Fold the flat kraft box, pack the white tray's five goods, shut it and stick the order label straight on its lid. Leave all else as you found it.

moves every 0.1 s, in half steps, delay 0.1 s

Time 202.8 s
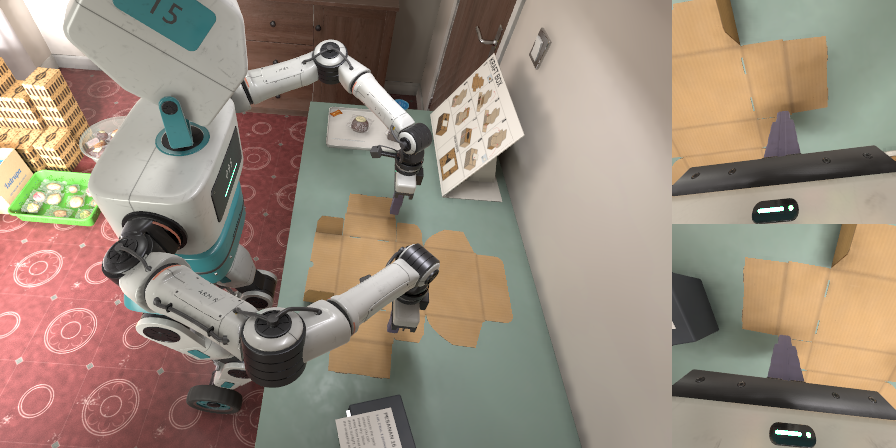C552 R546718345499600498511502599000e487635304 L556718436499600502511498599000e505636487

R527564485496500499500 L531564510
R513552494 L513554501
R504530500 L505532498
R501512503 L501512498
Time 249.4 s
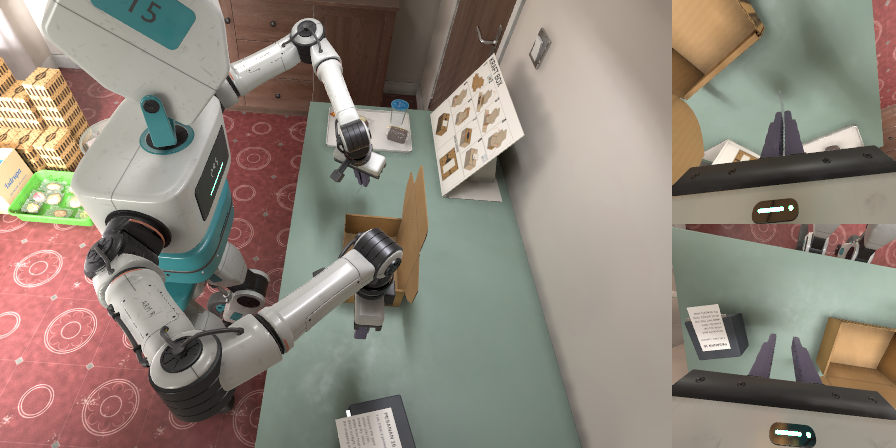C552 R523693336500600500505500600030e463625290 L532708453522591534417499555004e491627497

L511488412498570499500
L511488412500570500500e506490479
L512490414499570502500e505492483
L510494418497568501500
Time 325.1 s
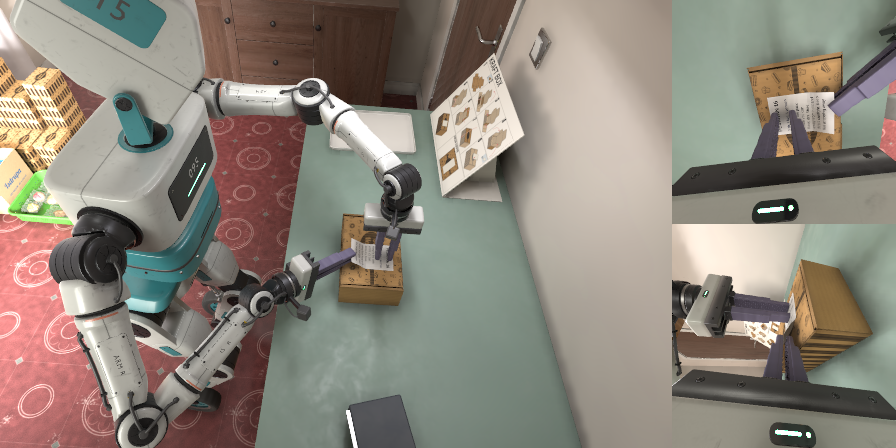C552 R521705390579518559485598489006e421705293 L542710391501600500400501506020e495639450

R492492493501500498504
R481486484501500498506
R467484470
R461484457499500502509
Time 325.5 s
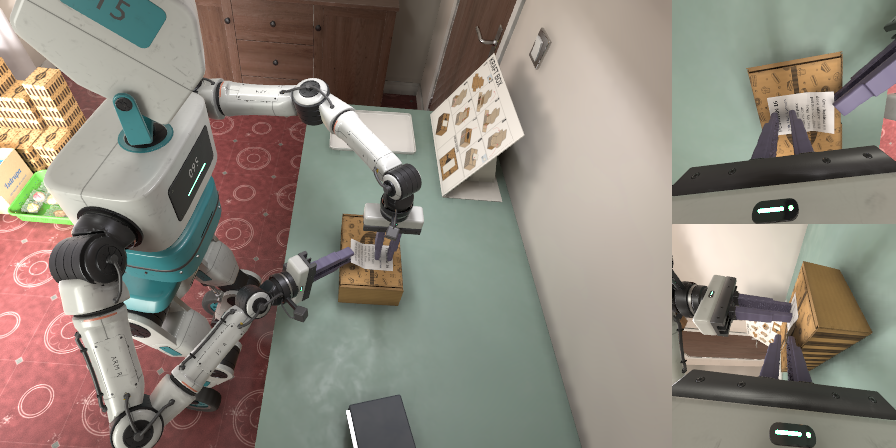C552 R519704388579517559487599490012e418704292 L541710391500600500400500506020e495639450

R472482440499500504500
R487478422496500505510 L499504502500500500503
R497472413495500507500 L496486500
R502470413495500509509 L487468501502500501513
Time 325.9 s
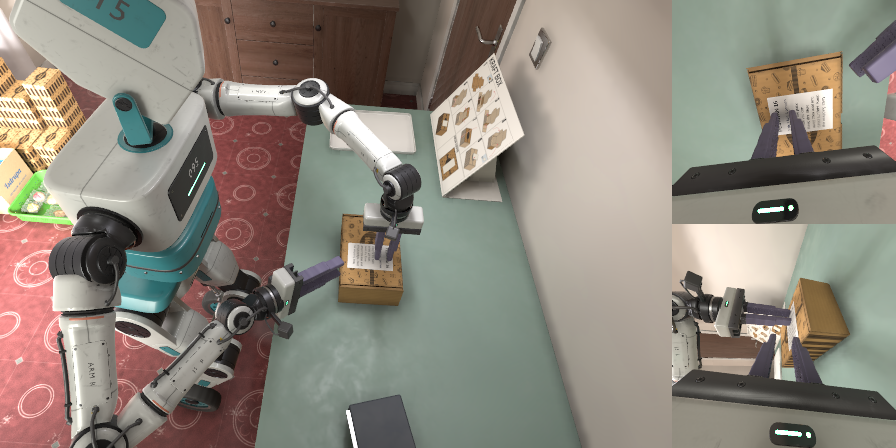C552 R513699375579520558484598488031e410691279 L541710391500600500400500506020e495639450

R503472415495500509500 L463466503
R504474418495500507500 L440484505500500500514
R502482445 L448508506
R502494479 L467528502
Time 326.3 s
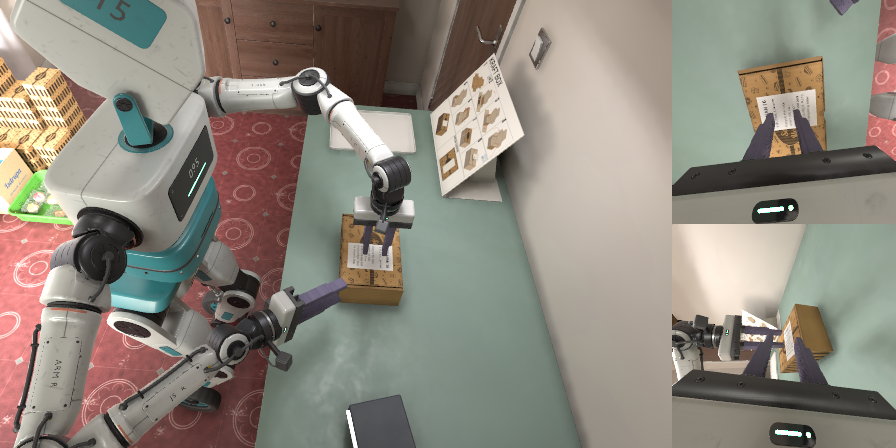C552 R513693356577527558478596484040e404666269 L533705392501600500400501506035e495634456

L485532501
L494526500
L498514499
L500508500
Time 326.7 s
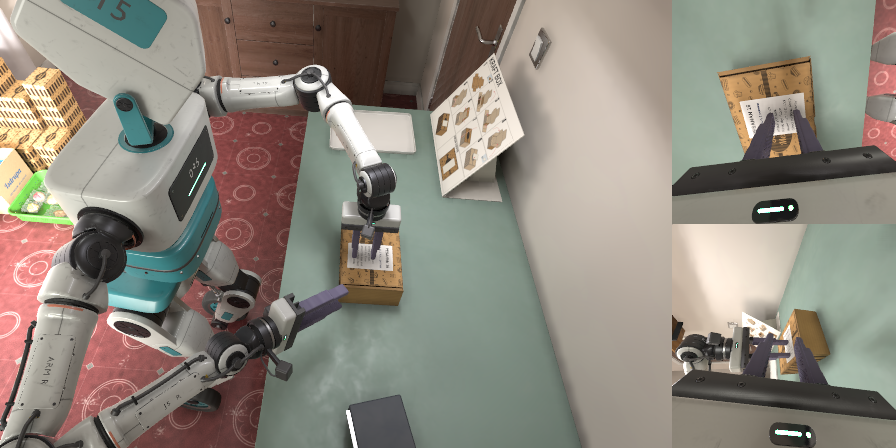C552 R513692353577527558478596484040e403663269 L529710392500600500400500506035e495635459

hold
hold
hold
L499470502
L500436506500500500505
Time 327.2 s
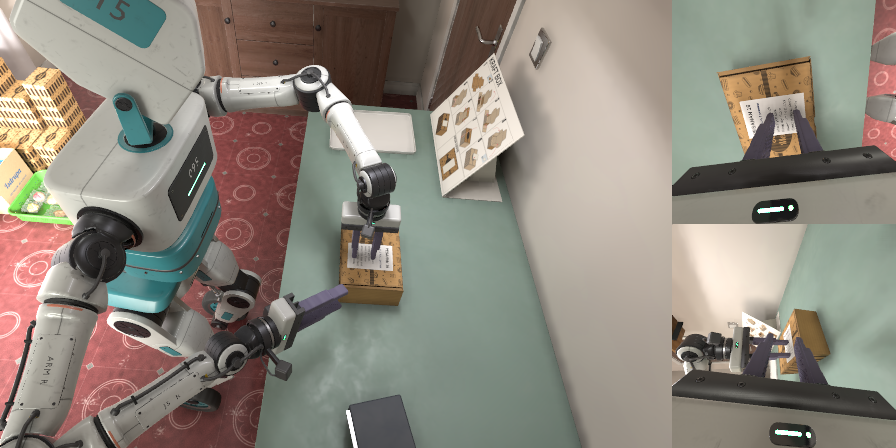C552 R513692353577527557478596484040e403663269 L529710392500600500400500506035e495636459

L499426525
L497438551500500500512
L498456577
L497468595499500502520
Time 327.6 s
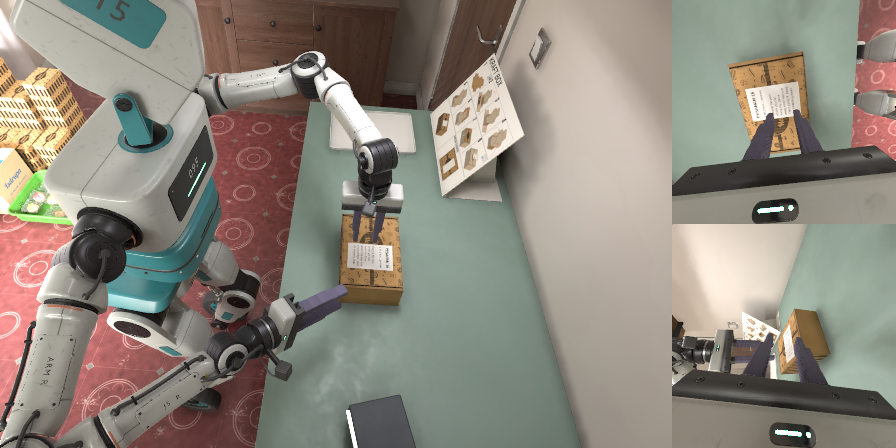C552 R513692353577527558478596484040e403663269 L529696398501600500400501506035e494629465

L497472602e480482589
L497474602502500501507
L496474604
L496474604501500503508
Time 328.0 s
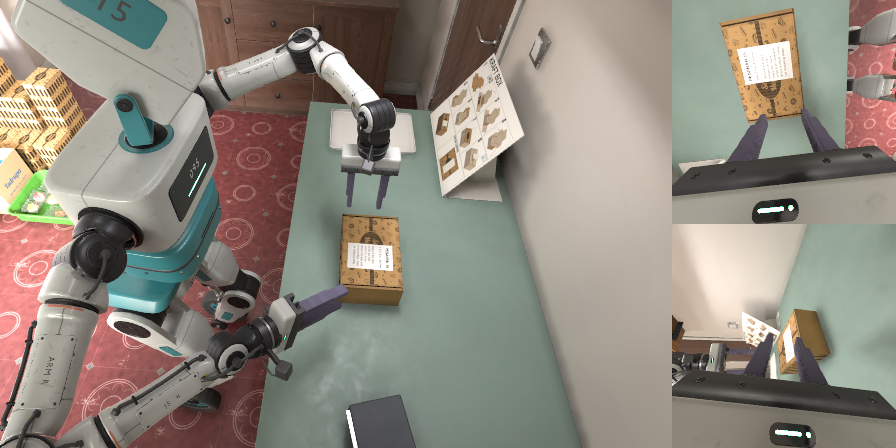C552 R513692353577527558478596484040e403663269 L528689420501600500400501506062e489625485

L496474604
L497476595
L499484558
L499496519
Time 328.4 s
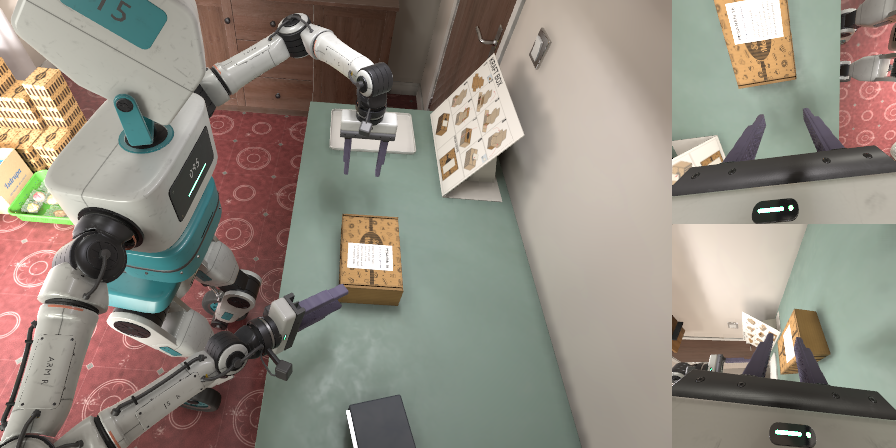C552 R513692353577527558478596484040e403663269 L527684443500600499400500506070e482626502

hold
hold
hold
hold
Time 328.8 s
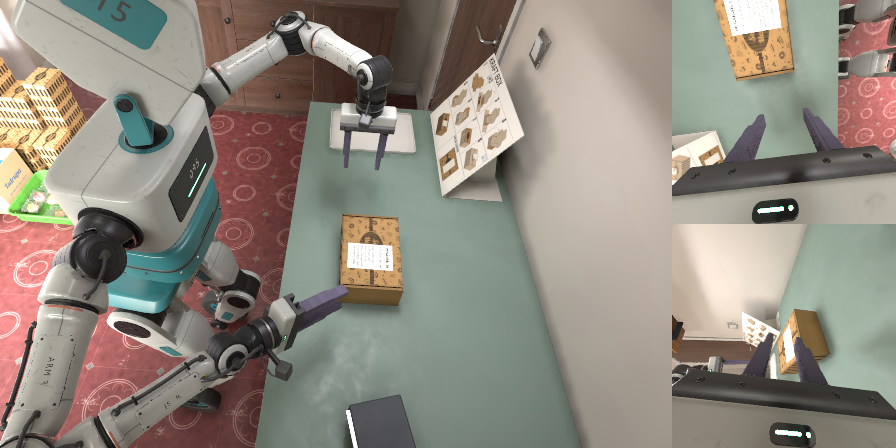C552 R513692353577527558478596484040e403663269 L527683445500600500400500506070e481626504

hold
hold
hold
hold
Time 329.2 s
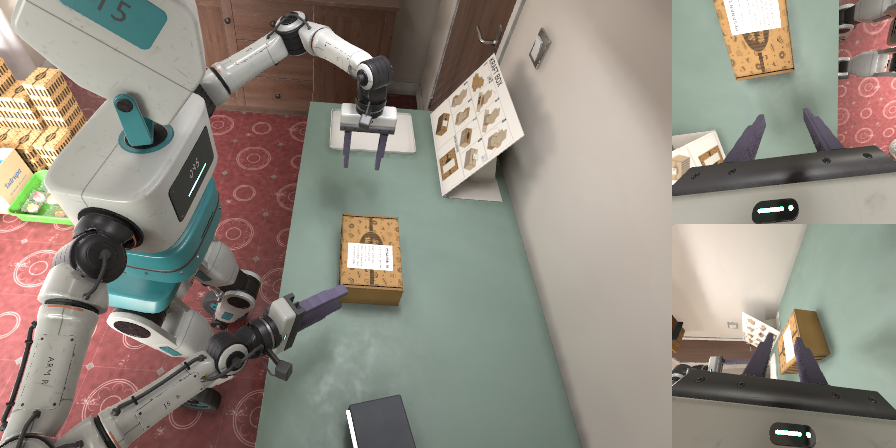C552 R513692353577527558478596484040e403663269 L527683445500600500400500506070e481626504

hold
hold
hold
hold
